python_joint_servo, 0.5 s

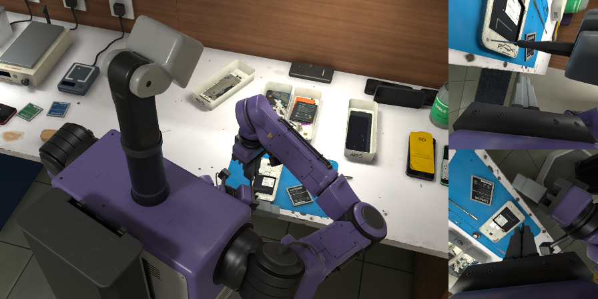R joints 64 18 112 110 13 143 126, 395 2 100, 0 0 -100, -99 15 0, 7. L joints 8 27 120 129 -16 58 93, 370 -87 33, 57 -67 -47, 23 -42 88, 0. Torso joints 614. Base. Camera -346 -445 1165, 54 39 -75, 58 -81 0
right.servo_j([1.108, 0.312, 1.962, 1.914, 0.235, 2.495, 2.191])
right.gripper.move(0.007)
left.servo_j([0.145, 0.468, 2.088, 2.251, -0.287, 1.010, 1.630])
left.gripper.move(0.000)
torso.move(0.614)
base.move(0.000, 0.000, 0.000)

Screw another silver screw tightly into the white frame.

right.servo_j([1.281, 0.371, 1.809, 1.922, 0.566, 2.231, 1.173])
right.gripper.move(0.000)
left.servo_j([0.146, 0.468, 2.088, 2.253, -0.286, 1.013, 1.629])
torso.move(0.613)
base.move(0.000, 0.000, -0.001)
